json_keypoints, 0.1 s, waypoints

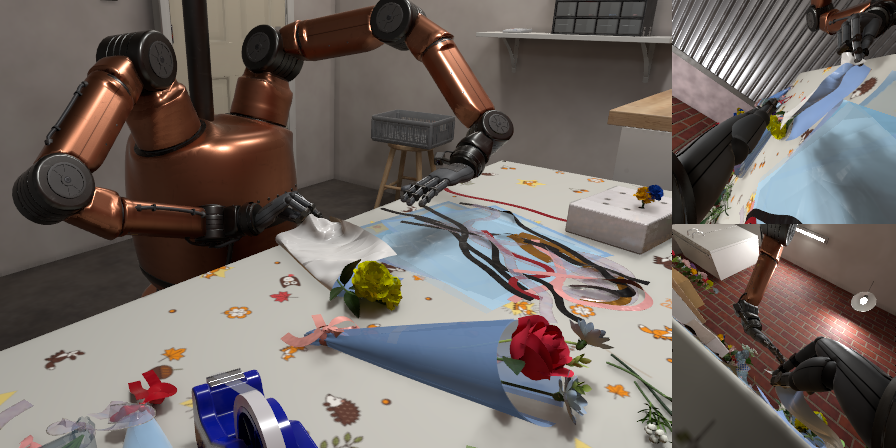R 372 -30 783, 80 45 -40, 37 17 92, 0, tips 11 36 105, 14 44 105, 6 37 57, -8 35 51. L 554 61 811, 1 -41 -91, 1 91 -41, 25, tips 46 -87 62, 22 -120 81, 4 -129 85, -15 -121 82. Camera 1054 -745 1148, -62 70 -35, 74 67 1
{"right": {"points": [276.6, -84.3, 830.7, 368.5, -31.7, 773.4, 375.8, -28.3, 791.7], "thumb": [10.9, 36.4, 105.3], "index": [13.9, 43.5, 105.4], "middle": [5.5, 37.0, 57.1], "ring": [-8.2, 34.6, 51.3]}, "left": {"points": [553.6, 110.4, 920.1, 554.5, 81.9, 801.4, 554.2, 41.1, 819.7], "thumb": [46.2, -87.1, 62.4], "index": [22.1, -120.2, 81.5], "middle": [3.6, -128.7, 85.3], "ring": [-14.6, -121.4, 82.0]}}

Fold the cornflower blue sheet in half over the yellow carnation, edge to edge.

{"right": {"points": [283.2, -65.9, 831.0, 375.2, -14.2, 773.0, 382.5, -10.6, 791.3], "thumb": [13.1, 45.8, 102.8], "index": [15.4, 35.1, 102.2], "middle": [5.5, 37.0, 57.8], "ring": [-8.2, 34.7, 51.3]}, "left": {"points": [553.4, 109.8, 920.1, 554.0, 81.5, 801.4, 553.6, 41.2, 819.2], "thumb": [46.5, -87.1, 62.1], "index": [22.5, -120.1, 80.8], "middle": [3.7, -128.7, 85.4], "ring": [-14.5, -120.8, 82.8]}}
